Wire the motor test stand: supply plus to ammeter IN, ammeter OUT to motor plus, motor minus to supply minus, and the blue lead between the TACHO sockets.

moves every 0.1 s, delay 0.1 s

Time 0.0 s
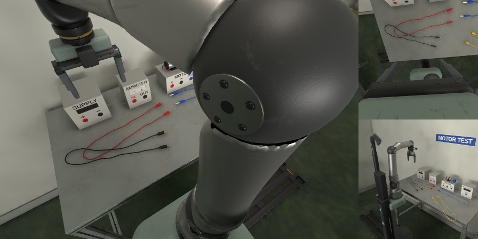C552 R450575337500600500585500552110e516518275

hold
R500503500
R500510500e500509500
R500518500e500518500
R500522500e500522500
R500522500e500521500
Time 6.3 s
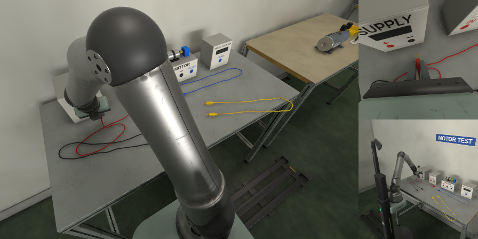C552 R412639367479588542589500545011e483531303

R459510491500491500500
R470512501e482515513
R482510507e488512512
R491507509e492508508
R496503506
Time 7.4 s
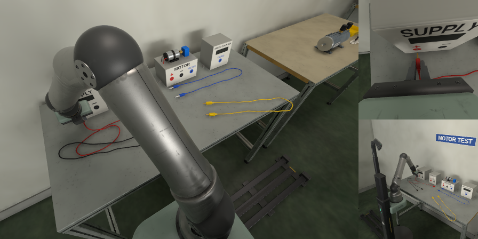C552 R396644368475588540585500552011e474538310

R496500507
R495499508
R494500510
R493500512501499501500
R493500512
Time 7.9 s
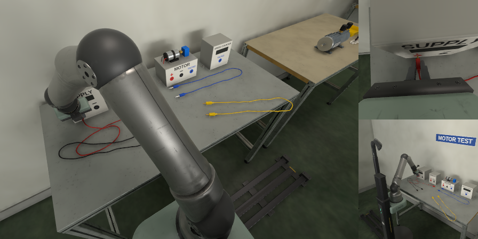C552 R394644372476589540585500552011e473541313

R493500511502500502500
R495500508
hold
hold
R498500503501500501500
R501500499
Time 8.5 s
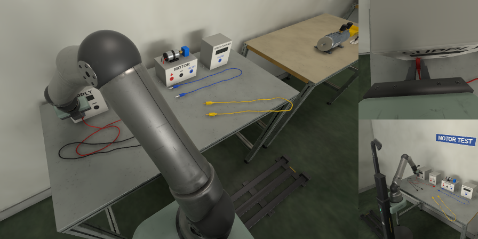C552 R393644373476589540585500552011e473541314

hold
R501500499500500500500
hold
hold
R501500499500500499520
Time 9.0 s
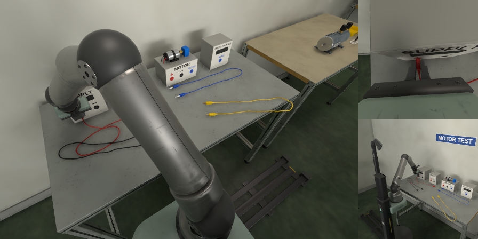C552 R394644373475588540585500553011e473541313

hold
hold
hold
R501499498
R505492493
R511486489500501500500
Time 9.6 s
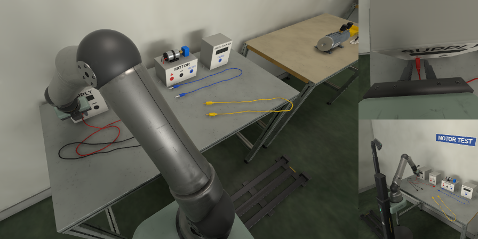C552 R394644372476588540585500553031e474539311

R528483494500504501500
R544485503500509500500
R555490514500517500500
R559495521499524500500
R561497525499528500500
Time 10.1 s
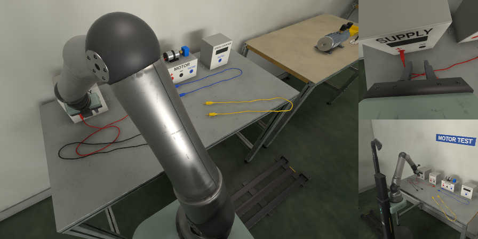C552 R415637373483588544594500535031e485531304

R561498526500529499500
R558500527500529499500
R557502530500528499500e505502509
R555504534500528500500
R553506535500528500500
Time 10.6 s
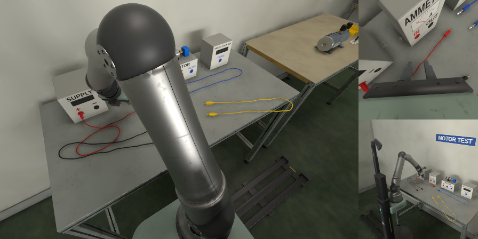C552 R448636389508588546598500482031e488530307

R551507534500526499500
R548507533500523499500
R538509530500515500500
R526512526501507500500
R512513518501503500500
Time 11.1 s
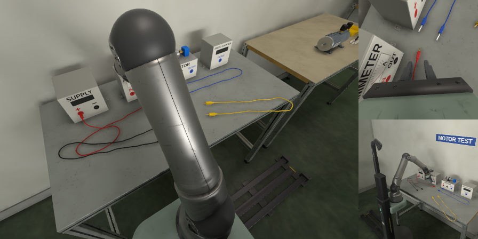C552 R472641406525589539584500445031e487536318

R503511511
R499506505
R499503502
hold
hold
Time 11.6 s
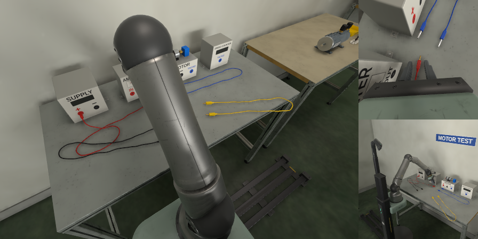C552 R474645411526588539583500444031e486539321

hold
R500510500
R500520500
R500522500
R500516500
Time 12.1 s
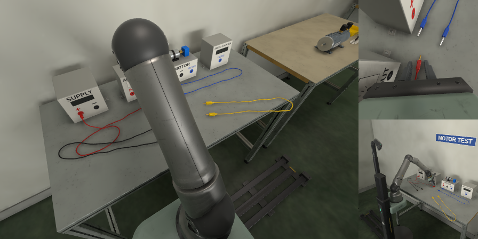C552 R474652411526588539583500444031e483541323

R500509500
R500503500500500500469
R500500500
hold
hold
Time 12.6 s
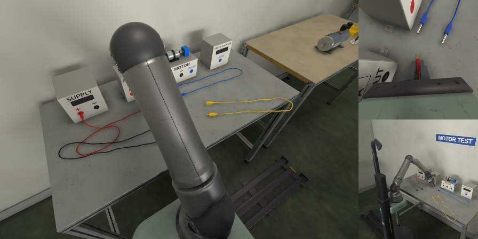C552 R474654411526588539583500444011e482542324

R500498500
R502489497
R502479492500497500500
R499473485500487500500
R494473479500475500500
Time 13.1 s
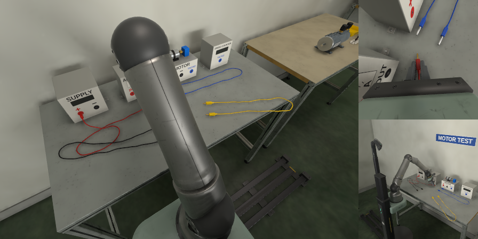C552 R474646407523588541587500451011e487537318

R489478475500468500500
R484486474499466500500
R478493477499466500500
R473497480500466500500
R469502485500466500500
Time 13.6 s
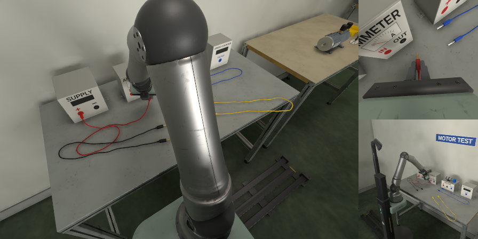C552 R464639394494588547599500513011e501527308

R468506493500467500500
R472510505500474500500
R477511515500481500500
R483509516500490501500
R490506513500497501500e503509518
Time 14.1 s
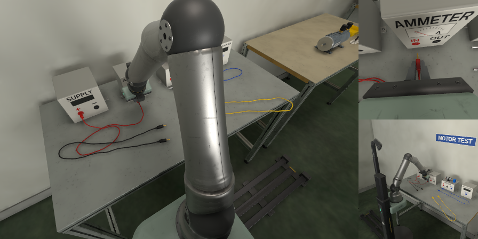C552 R450644397475588540585500552011e506532320

R495502507e501505510
hold
R500500500
hold
hold
R498500502
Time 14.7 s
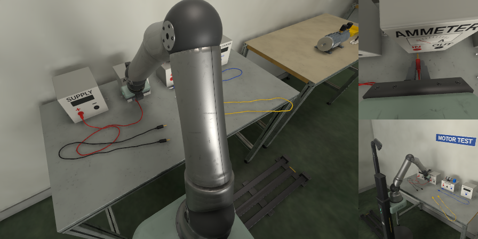C552 R449644399475588540585500552011e507533322

R497500505
R496501507
R496500507
R495500508
R494499509
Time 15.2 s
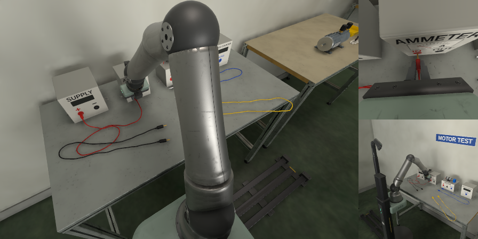C552 R447645402475588540585500552011e506535325

R492500511
R492500512502500501500
hold
R495500508
hold
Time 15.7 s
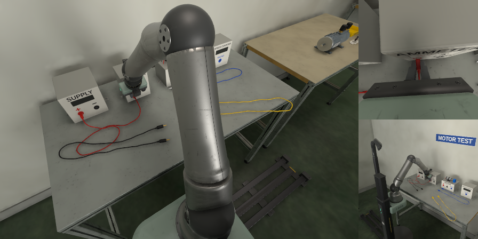C552 R445644405476588540585500552011e504537327

hold
R498500502501500501500
R500500499500500500500
R501500498
hold
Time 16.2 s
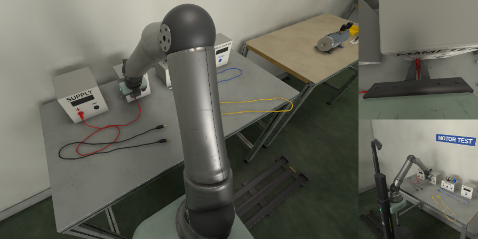C552 R446644405475588540585500552011e505536326

hold
R500500500500500500500
hold
hold
hold
R500500500500500500517
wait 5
R502496498
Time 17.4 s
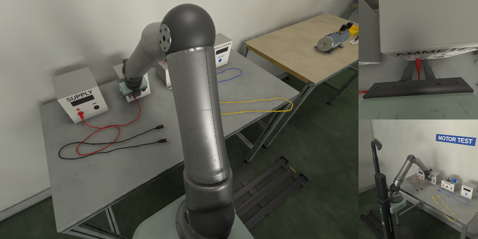C552 R445645405475588540585500552028e505536326

R505488495
R514483491500499500500
R531484489500496500500
R546488488499491500500
R552492489499485500500e549492488
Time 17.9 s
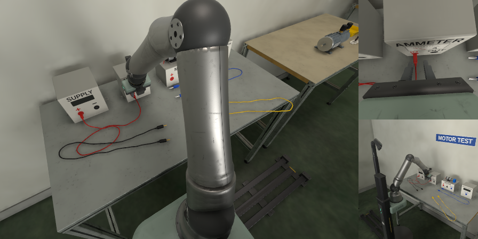C552 R455638401474588539583500556028e518531320

R554496489500480500500e549496488
R555497488500477500500e550500489
R556498489500476500500e549503489
R556499488500475500500e551508490
R557500488500475500500
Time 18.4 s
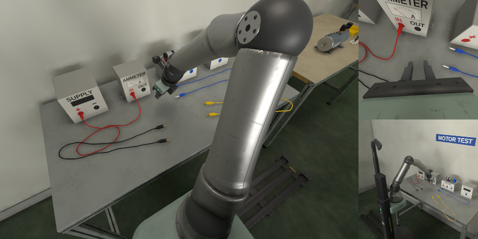C552 R485636394461588526555500583028e544531313

R558502488500475500500
R557505488500475500500
R558507488500475500500
R558507488500477500500
R555506488499480500500
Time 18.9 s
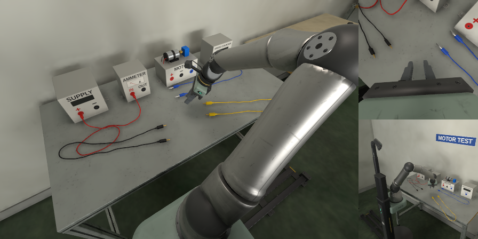C552 R517637388453588506511499599028e569541309

R551507489499484500500
R542511492500491499500
R530513495500496499500
R516512497
R508511499
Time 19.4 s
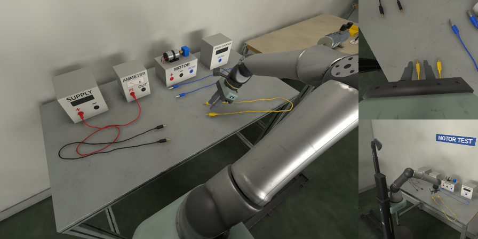C552 R539643383453588495491500600028e579548307

R502506500
R500502500
R500501500
hold
hold
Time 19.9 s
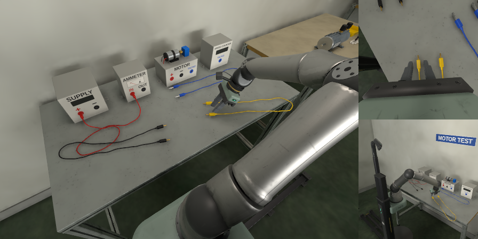C552 R540645383453588495491500600028e580549308

R500510500
R500520500
R500522500
R500516500
R501509500
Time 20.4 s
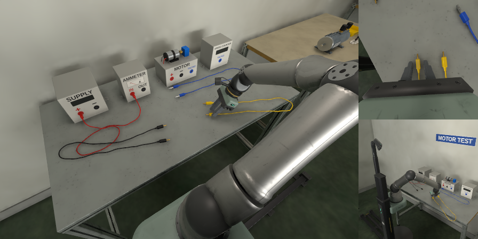C552 R540653383453588495491500600028e582553311

R501504500500500500472
hold
hold
hold
R499498500
R499489500
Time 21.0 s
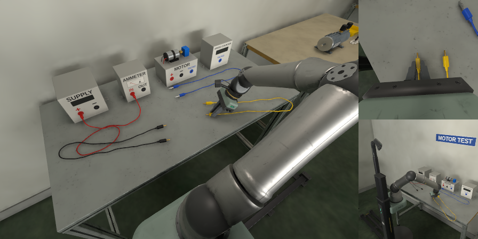C552 R540654383453588495491500600011e582553311

R496479500500501500500
R483473504500506500500
R466472508500512500500
R452478512500519500500
R446485514500525500500
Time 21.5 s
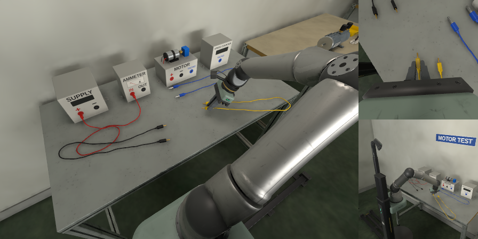C552 R530642385453588502504500600011e572543308

R443489515500528500500
R442490515500528500500
R443494515501528500500
R444498515501528500500
R449502513500527500500e452489510
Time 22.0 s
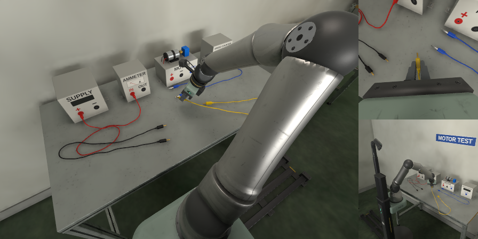C552 R499637394461589525553500585011e545531312

R453504512500524500500e456494511
R454504512500521501500e455498512
R450505512500519501500e452501513
R454507513500515500500e456504514
R463510515e466509517
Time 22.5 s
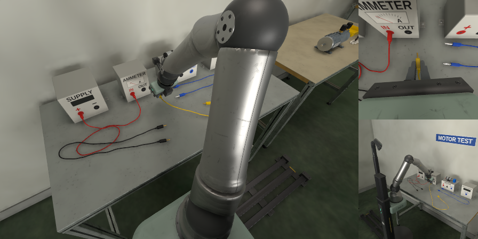C552 R472640400473588538583500556011e521530319

R474511516500503500500e478511518
R485509513
R493506508
R497503504
hold
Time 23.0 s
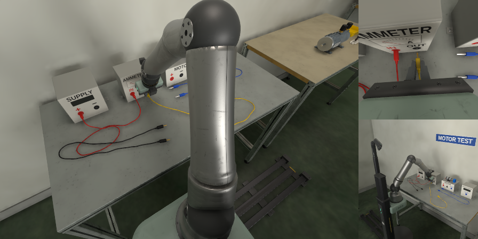C552 R462644407475588540585500552011e514535326

hold
R499499502
R497500504
R495500506
R495500507
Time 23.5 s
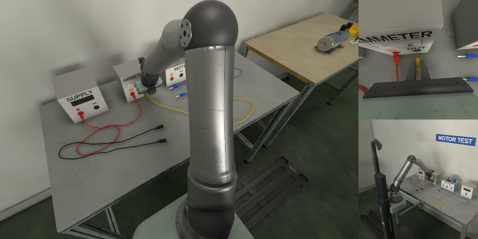C552 R461645408475588540585500552011e514535327

R495500508
R494500509
R492500512502500501500
R492500512
R492500511
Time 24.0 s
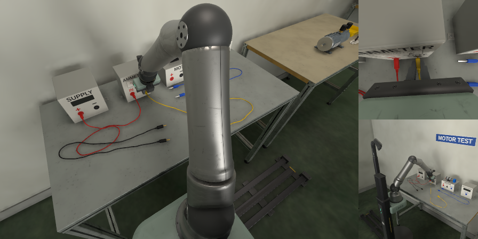C552 R459644412476589539585500552011e512537330

hold
hold
R498500503
R500500499501499501500
hold
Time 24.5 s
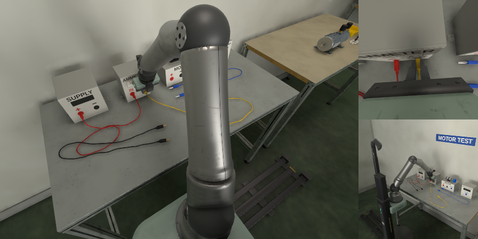C552 R459645412476588540585500552011e512537329

R500499498
hold
R500499498500500500500
hold
R500500500
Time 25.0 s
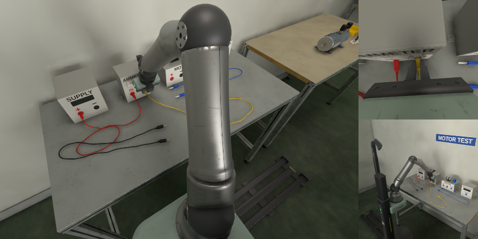C552 R459645412475588540585500552011e512537329

hold
hold
hold
R500500500500500500517
hold
hold
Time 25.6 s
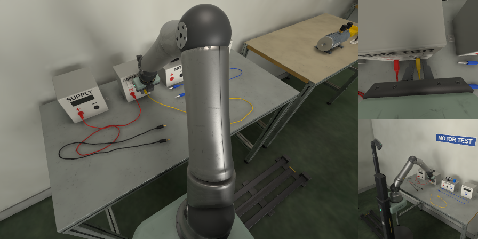C552 R459645412475588540585500553028e512537329

hold
R500499499
R503493497
R508485494
R522483492500497500500
R538486492500492500500
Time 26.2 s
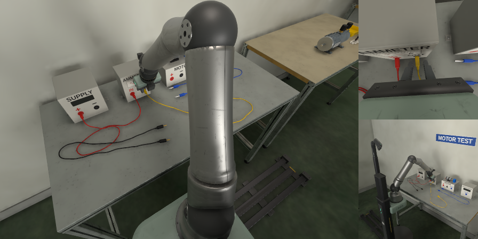C552 R463639410475588540584500554028e517534325

R548491494500484500500e551498493
R549495495499476500500e554504496
R551498495499472500500e555510498
R553498495500469500500e558515499
R555498494500467500500
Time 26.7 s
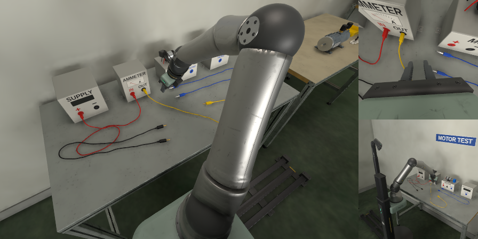C552 R490636407461589525553500585028e546537323

R556501494500467501500
R556504494500468501500
R556506493500468500500
R554507493500470499500
R553507494500473500500
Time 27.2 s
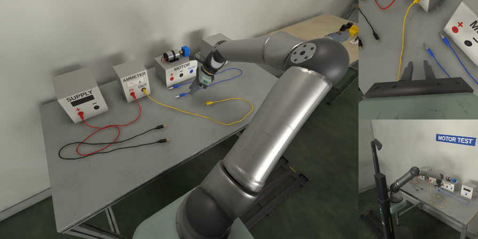C552 R521638403453588498496500600028e571552324

R546509496500481500500
R537512497500489499500
R523513498500495499500
R511512499
R505509500
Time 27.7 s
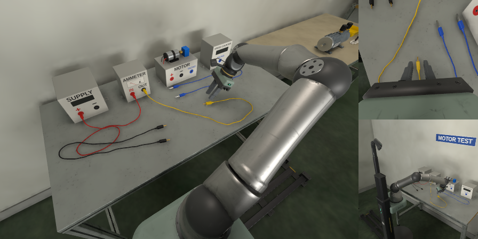C552 R538644402454588489476500597028e578560325

hold
R500502500
hold
hold
R500502500
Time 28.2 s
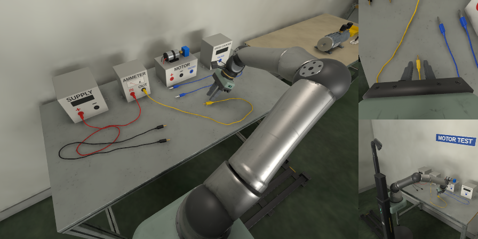C552 R538645402455588489476500597028e579561325

R500510500
R500519500
R500520500
R500516499
R500510499
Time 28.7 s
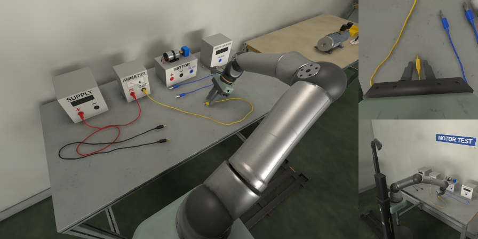C552 R538653402454588489476500597028e580564327

R500504500500500500472
hold
hold
hold
R500498500
R499489500
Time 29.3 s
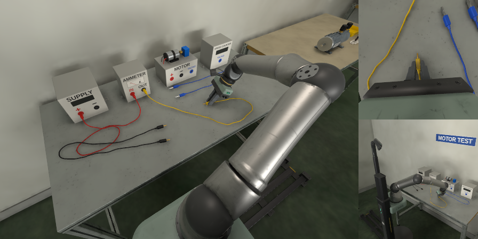C552 R538654402454588489476500597011e580565327

R497479501500503500500
R488473507500512500500
R478471513500521500500
R470477516500528500500
R467486518500532500500
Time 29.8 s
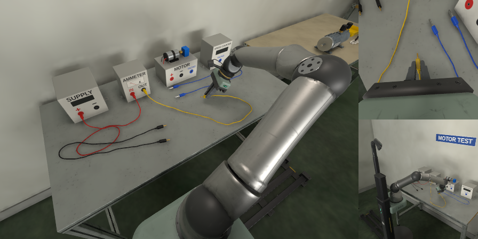C552 R531642405453589499499500600011e573554323

R467491520500533501500
R468493520500533501500
R468497519500533500500
R467501519500533499500
R468504519500532499500
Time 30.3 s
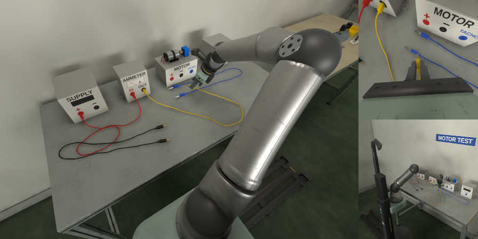C552 R513639416461588527558501582011e554542325

R469506519500530500500
R472509520501521500500
R476511520501512500500
R485511516
R491507511500502500500
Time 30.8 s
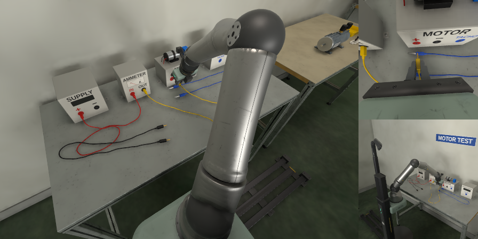C552 R498643427475588540585500553011e534541332

R497503505
R498501502
hold
R500500500
hold
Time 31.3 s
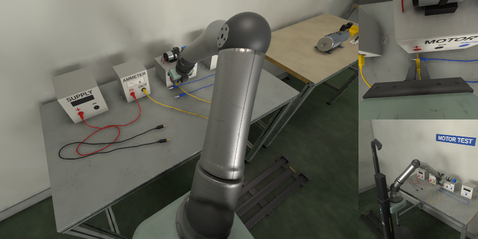C552 R497645429475588540585500552011e533542334

hold
R499500502
R498500505
R497500506
R496500507
R495500508
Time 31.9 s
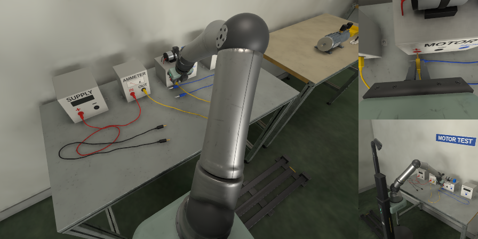C552 R496644431475588540585500552011e532543335

R494500510
R493500511501500500500
R493500511502500501500
R495500509
hold
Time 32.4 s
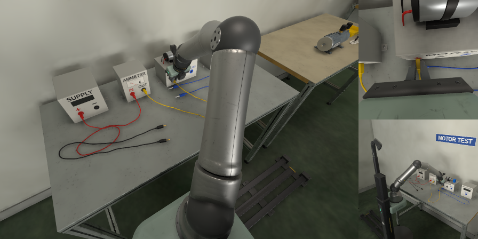C552 R493645435475588540585500553011e531545338

hold
R499499503501500500500
R501500500
R501500499
hold
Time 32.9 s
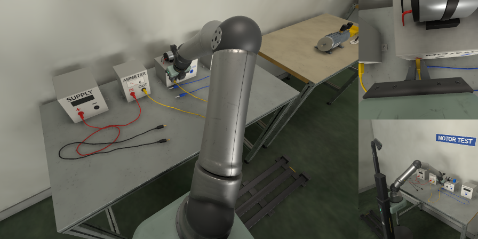C552 R494645434475588540585500553011e531545337

hold
R501499499499500500517
hold
hold
hold
R500496497
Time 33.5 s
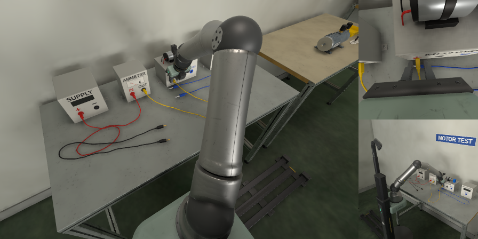C552 R494644434475588540585500553028e531545337

R502487492
R500483481501505500500
R496485466500513500500
R492490458500521499500e466471462
R492494461500528499500e459476464
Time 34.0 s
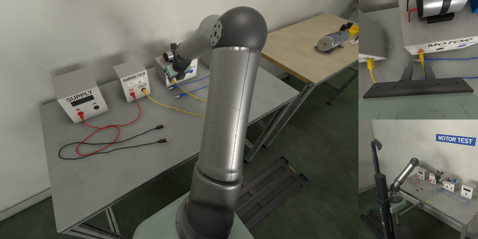C552 R493638423481588543591500541028e523534324

R493497466499531500500e459483469
R493498468499531500500e463488473
R494499468500531500500e466491475
R494499467500532500500e468493476
R493500465500534500500e472496479
